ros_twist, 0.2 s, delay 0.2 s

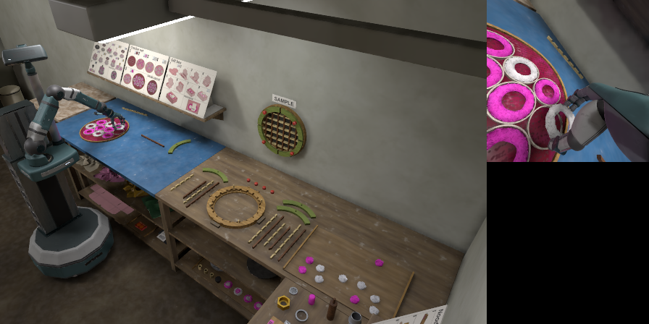R -33 614 58, 7 1 -100, -23 97 -1, 66, tips 15 5 124, 24 86 125, 6 87 125. Base. Camera 2139 -601 1393, -51 63 -59, 78 62 -1

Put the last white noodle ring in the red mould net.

twist: {linear: {x: -0.006, y: -0.005, z: -0.014}, angular: {x: 0.00, y: 0.00, z: 0.00}}
gripper: {position: 0.051}
thumb: {thumb_x: 0.000, thumb_y: 0.000, thumb_z: 0.000}
index: {index_x: 0.000, index_y: 0.000, index_z: 0.000}
middle: {middle_x: 0.000, middle_y: 0.000, middle_z: 0.000}
cmd_vel: {linear: {x: 0.000, y: 0.000}, angular: {z: 0.00}}
